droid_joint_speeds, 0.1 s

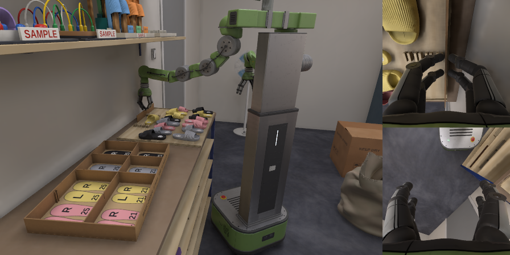R joints -9 -55 92 82 105 165 23, 356 -155 163, 0 0 -100, 0 100 0, 126, tips 18 -74 147, 18 74 147, -18 74 147, -18 -74 147. L joints 42 43 19 33 143 112 -24, 522 595 69, 1 3 -100, 58 81 3, 7, tips 18 11 146, 18 -12 147, -18 -12 146, -18 12 146. Torso joints 755. Base. Camera -1177 984 575, 85 -38 -36, -40 -92 1

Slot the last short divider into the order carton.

[0.00, 0.00, 0.00, 0.00, 0.00, 0.00, 0.00, 0.00, 0.000, 0.000, 0.000, 0.000, 0.000, 0.000, 0.000, 0.000, 0.000, 0.000, 0.000, 0.000, 0.00, 0.06, -0.12, -0.03, 0.07, -0.13, 0.06, 0.95, 0.000, 0.000, 0.000, 0.000, 0.000, 0.000, 0.000, 0.000, 0.000, 0.000, 0.000, 0.000, 0.000, 0.000, 0.000, 0.00]
